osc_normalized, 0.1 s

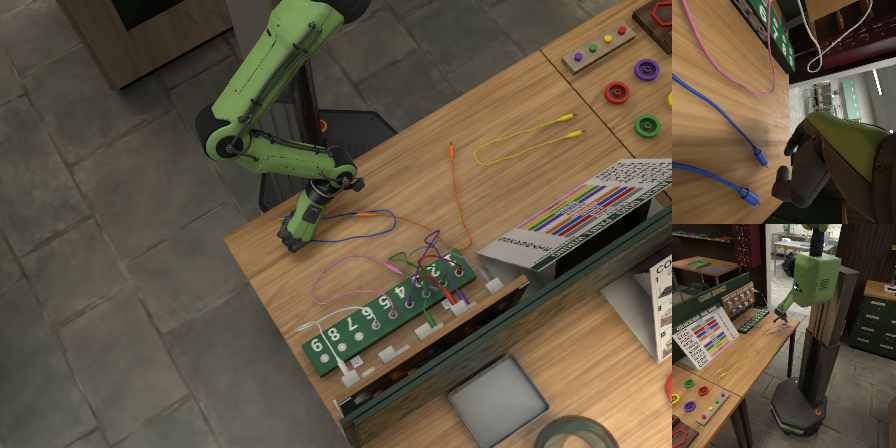R -54 -415 862, -61 8 -79, -11 -99 -2, 9, tips 17 30 106, 18 64 108, 6 44 74, -10 40 66. Base. Camera 196 -1021 2512, -8 36 -93, 100 7 -6

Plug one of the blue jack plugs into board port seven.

[0.000, 0.000, 0.000, 0.000, 0.000, 0.000, 0.82, 0.000, 0.000, 0.000, 0.000, 0.000, 0.000, 0.000, 0.000, 0.000, 0.000, 0.000, 0.000, 0.000, 0.000, 0.018]
